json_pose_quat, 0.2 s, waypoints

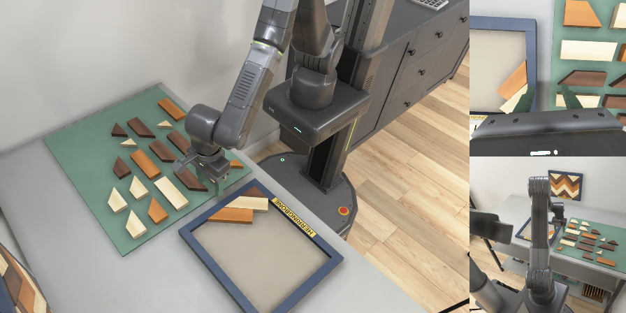R 563 101 76, 0 0 -100, 15 -99 0, 55. Base. Camera 889 605 855, -42 -52 -74, -78 63 0
{"arm": {"position": [0.563, 0.101, 0.076], "rotation": [0.002, -0.997, -0.074, -0.001], "gripper": 0.055}, "base": [0.000, 0.000, 0.000]}

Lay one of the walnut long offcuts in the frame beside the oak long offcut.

{"arm": {"position": [0.567, 0.064, 0.075], "rotation": [0.002, -0.959, -0.284, 0.000]}}
